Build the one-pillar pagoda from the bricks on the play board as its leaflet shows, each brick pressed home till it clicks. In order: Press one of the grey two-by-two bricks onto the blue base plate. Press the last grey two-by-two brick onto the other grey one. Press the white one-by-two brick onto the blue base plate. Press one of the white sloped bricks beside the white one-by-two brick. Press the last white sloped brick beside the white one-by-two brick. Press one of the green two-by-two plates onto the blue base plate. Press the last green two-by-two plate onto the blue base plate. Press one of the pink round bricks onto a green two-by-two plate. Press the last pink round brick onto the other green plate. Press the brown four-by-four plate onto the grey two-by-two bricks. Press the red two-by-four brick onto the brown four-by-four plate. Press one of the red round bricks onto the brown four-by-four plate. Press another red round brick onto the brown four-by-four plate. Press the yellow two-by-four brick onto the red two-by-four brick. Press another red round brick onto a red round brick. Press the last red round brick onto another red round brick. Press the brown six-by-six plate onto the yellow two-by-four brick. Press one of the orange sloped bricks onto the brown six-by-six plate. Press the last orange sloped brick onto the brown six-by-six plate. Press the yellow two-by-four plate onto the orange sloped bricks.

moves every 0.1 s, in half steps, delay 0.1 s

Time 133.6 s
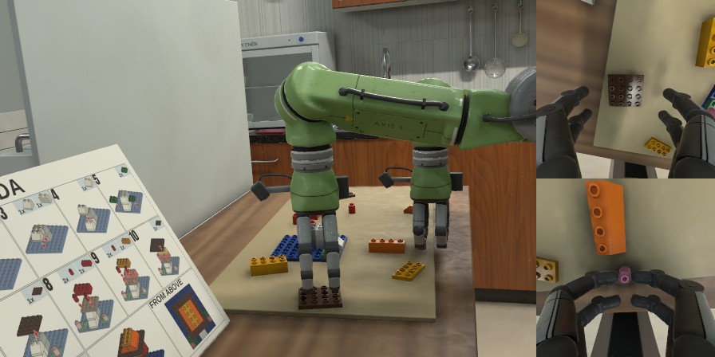C512 R568583497500600500534500594011t518486629i518513629m482510627r482490627e640529521 L514571451500600500505500600097t519558647i518444647m482445647r482555647e588516432

Rt500514492m500482488r500518488 Lt500494500i500510500m500511500r500489500
Rt500516492i500477486m500484491r500516491 Lt500493500i500510497m500511495r500489495
R503496500t500516491i500476485 Lt500492500i500511493m500511490r500489491
R503494500i500477486m500486492r500515492 Lt500492499i500512487m500506493
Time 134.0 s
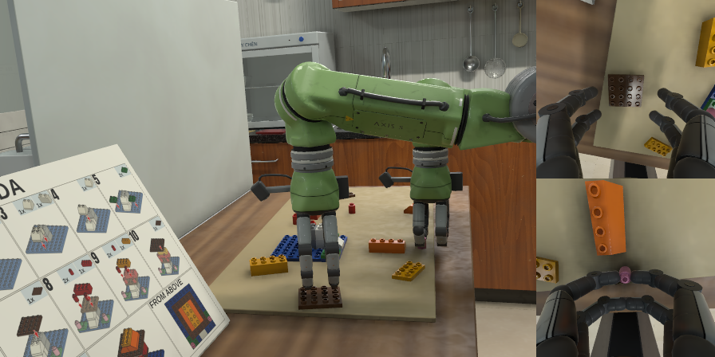C512 R568582497500600500533500594010t518487630i518513630m482505626r482494626e640529521 L514571451500600500505500600071t518548647i518460642m482462640r482538641e588516432

R503484500t500512492i500479487m500488493r500512493 Lt500491495i500505493m500504493r500496493
R500476500t500510494i500483490m500491495r500509495 Lt500491492i500503494m500503495r500497495
R494470505500498500500t500508496i500486492m500494497r500506497
R483468513500492500500t500507496i500488493m500496498r500504498 Lt500496493
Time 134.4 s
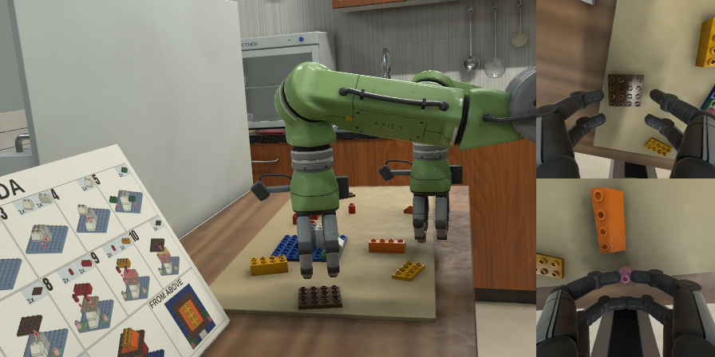C512 R567578497500600500533500594010t518487630i518513630m482505627r482494627e639528521 L514571451500600500505500600056t518538640i518465634m482466635r482534635e588516432

R464474523500484500500t500506497i500489495m500498499r500502499 Lt500497495
R447482533500478500500t500505497i500491495m500499499r500501499 Lt500497501i500506499m500506499r500494498
R429490545500470500500t500504498i500491496m500499500 Lt500501502i500499500m500499500r500500499
R418496554500462500500i500492496m500499500r500501500 Lt500499499i500501500m500501500r500499500
